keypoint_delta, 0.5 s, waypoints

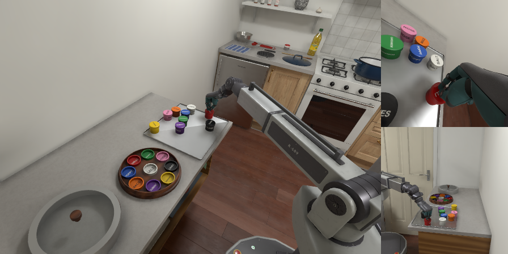R 171 641 1048, 0 100 0, -68 -1 73, 0, tips 16 46 120, 24 55 121, 4 49 122, -8 30 70, -17 31 63. Camera 1565, 5 60 80, 100 -9 0

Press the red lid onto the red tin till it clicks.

R501515498500500499500500499t501514494i498492498m500495498r500499496l501500497
